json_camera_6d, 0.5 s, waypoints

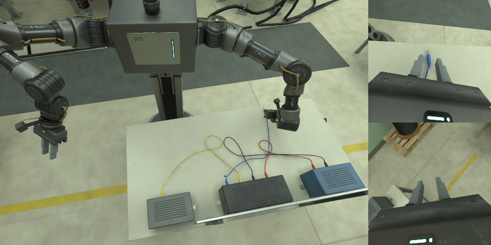R -515 118 712, -32 87 37, -87 -42 25, 32. L 520 -71 1151, 3 -26 97, 100 2 -3, 32. Base. Camera 1828, -1 -49 -87
{"right": {"position": [-0.515, 0.118, 0.712], "rotation": [-0.371, 0.243, -0.896, -0.872, -0.423, 0.246], "gripper": 0.032}, "left": {"position": [0.520, -0.071, 1.151], "rotation": [0.011, -0.966, -0.259, 0.999, 0.019, -0.026], "gripper": 0.032}, "base": [0.000, 0.000, 0.000]}

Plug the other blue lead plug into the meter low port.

{"right": {"position": [-0.515, 0.118, 0.713], "rotation": [-0.371, 0.243, -0.896, -0.872, -0.423, 0.246], "gripper": 0.032}, "left": {"position": [0.523, -0.066, 1.190], "rotation": [0.031, -0.966, -0.255, 0.999, 0.041, -0.034], "gripper": 0.032}, "base": [0.000, 0.000, 0.000]}
